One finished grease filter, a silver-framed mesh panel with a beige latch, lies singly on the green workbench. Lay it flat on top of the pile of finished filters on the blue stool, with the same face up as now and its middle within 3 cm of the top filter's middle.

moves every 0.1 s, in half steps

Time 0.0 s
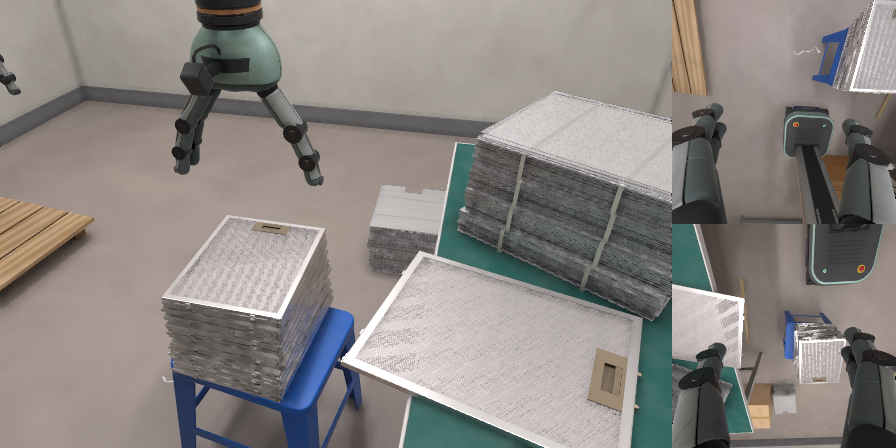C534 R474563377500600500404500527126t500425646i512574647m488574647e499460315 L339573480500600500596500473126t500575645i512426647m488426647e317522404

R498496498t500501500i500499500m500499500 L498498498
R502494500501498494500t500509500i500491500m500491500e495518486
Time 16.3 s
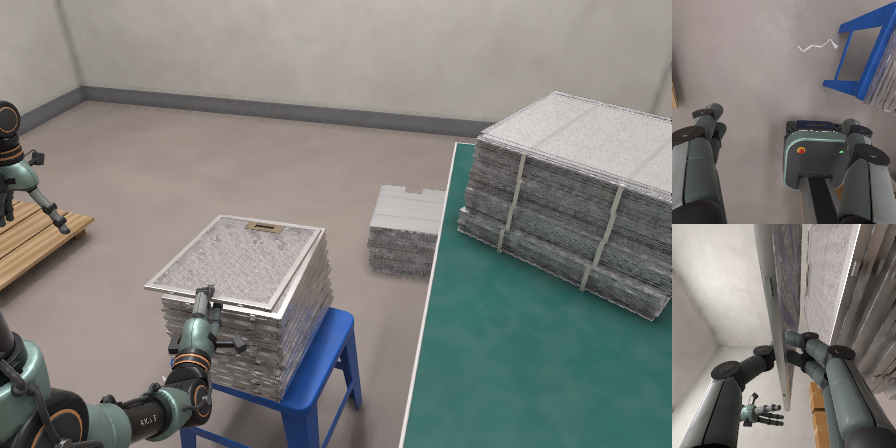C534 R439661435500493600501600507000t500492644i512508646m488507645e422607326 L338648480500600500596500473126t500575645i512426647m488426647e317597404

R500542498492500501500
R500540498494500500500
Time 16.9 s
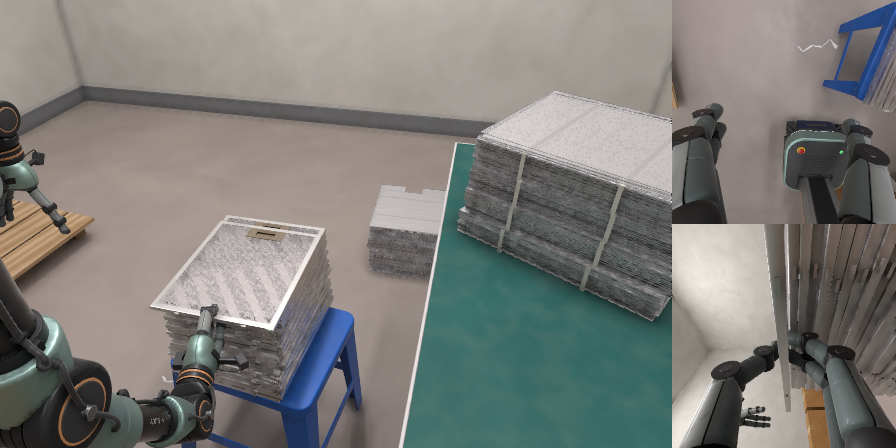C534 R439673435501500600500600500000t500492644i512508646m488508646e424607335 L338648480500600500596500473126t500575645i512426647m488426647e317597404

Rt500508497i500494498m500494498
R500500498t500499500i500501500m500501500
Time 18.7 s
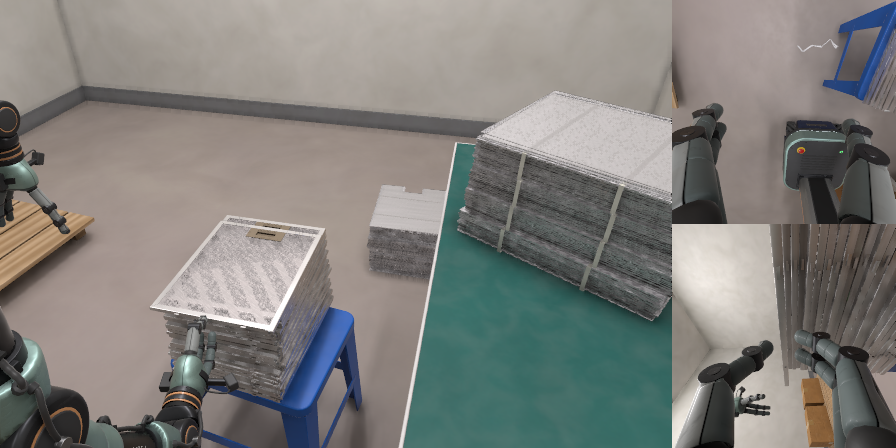C534 R436674425501500600500600500023t500479646i512520647m488520647e422607326 L338648480500600500596500473126t500575645i512426647m488426647e317597404

R484480477
R488474501
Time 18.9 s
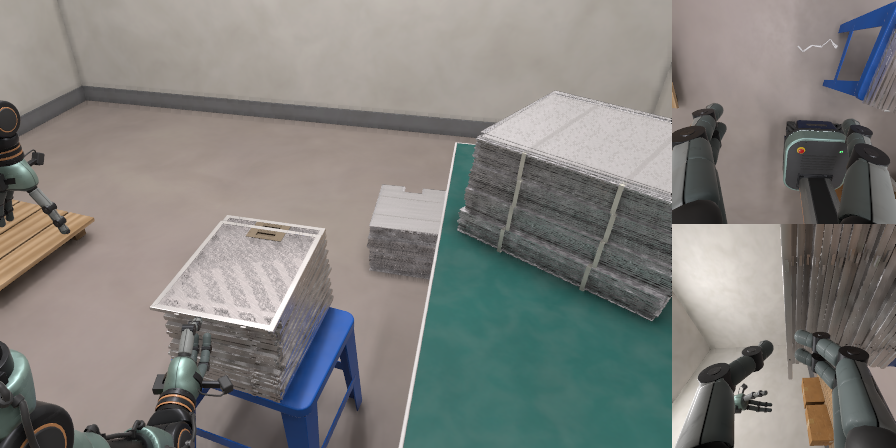C534 R434672422501500600500600500023t500479646i512520647m488520647e420606321 L338648480500600500596500473126t500575645i512426647m488426647e317597404

R493476513
R500484524500500500500
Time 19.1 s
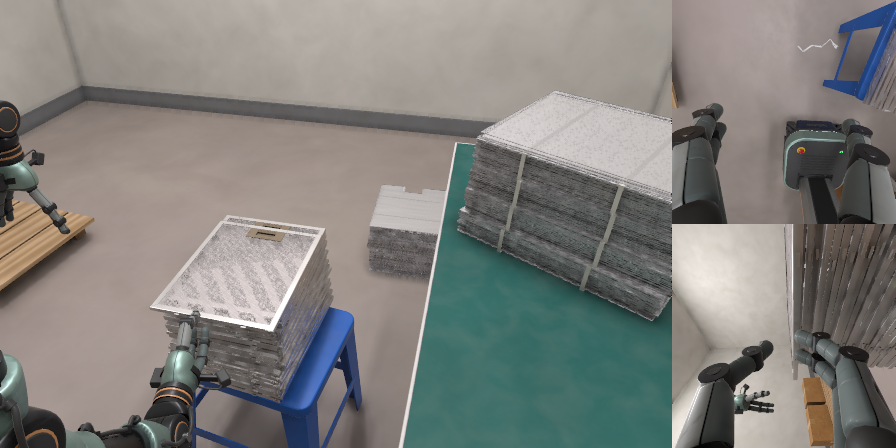C534 R433669424501500600500600500023t500479646i512520647m488520647e419606319 L338648480500600500596500473126t500575645i512426647m488426647e317597404

R504494528
R509498531
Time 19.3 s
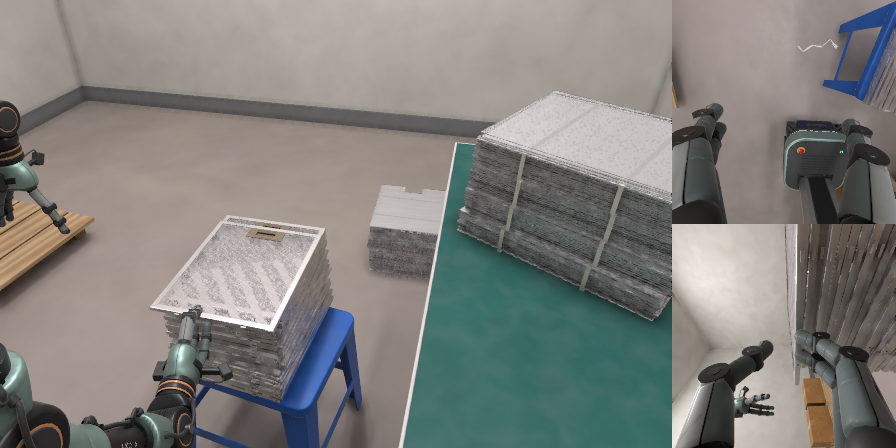C534 R434669427501500600500600500023t500479646i512520647m488520647e419606321 L338648480500600500596500473126t500575645i512426647m488426647e317597404

R509498531
R509498531
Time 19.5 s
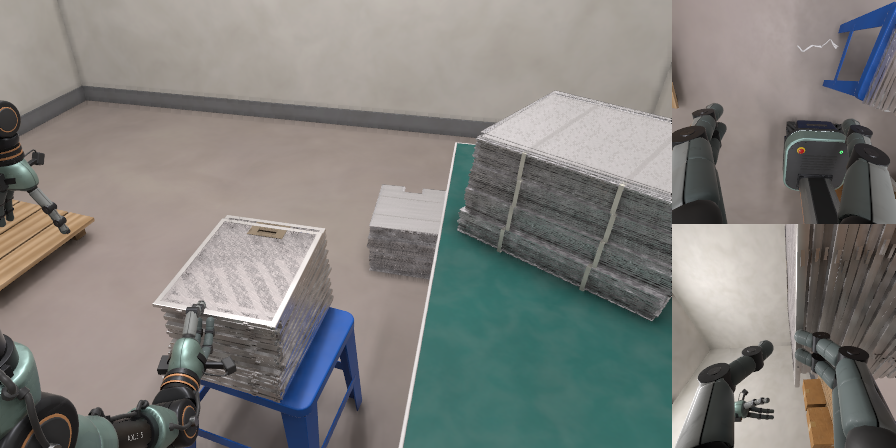C534 R435669431501500600500600500023t500479646i512520647m488520647e420607324 L338648480500600500596500473126t500575645i512426647m488426647e317597404

R509498533
R507498532
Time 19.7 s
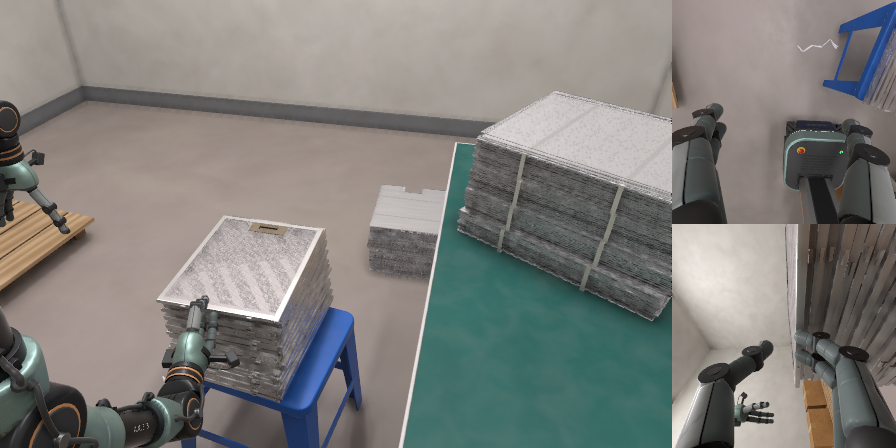C534 R435669433501500600500600500023t500479646i512520647m488520647e421607327 L338648480500600500596500473126t500575645i512426647m488426647e317597404

R506498528
R503498518
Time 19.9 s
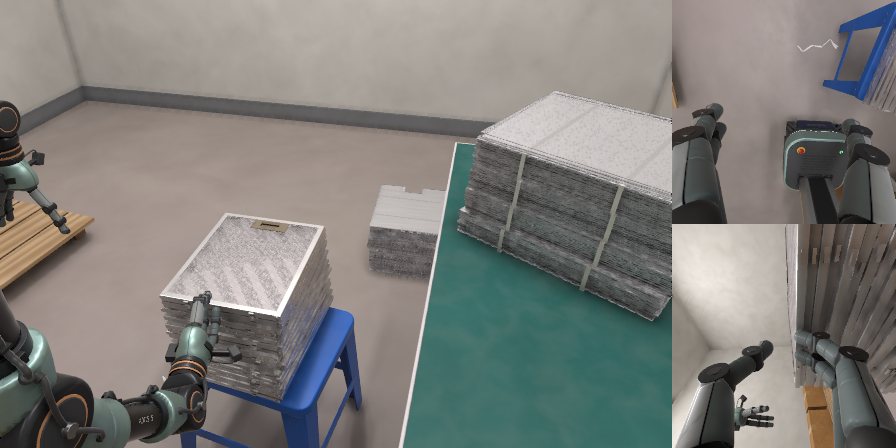C534 R436669436501500600500600500023t500479646i512520647m488520647e421607330 L338648480500600500596500473126t500575645i512426647m488426647e317597404

Rt500496500i500504500m500504500
R497498486t500490500i500511500m500509500
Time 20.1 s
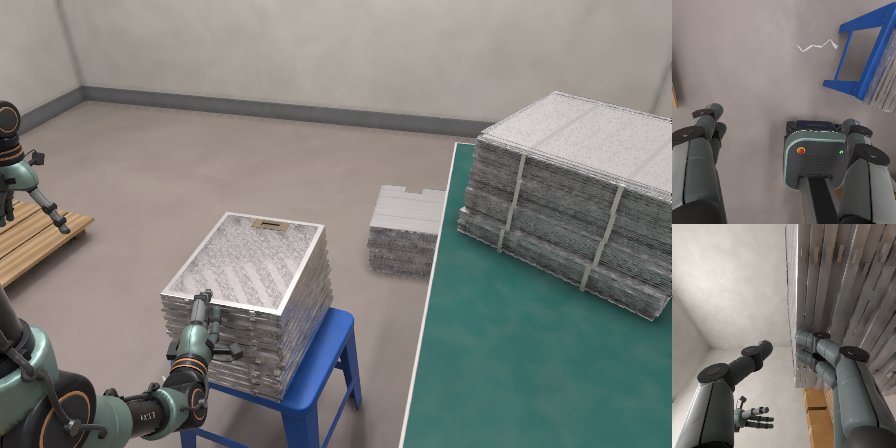C534 R436669437501500600500600500027t500477646i512521647m488521647e421607331 L338648480500600500596500473126t500575645i512426647m488426647e317597404

R491498469t500491500i500512499
R486494449i500507500m500506500
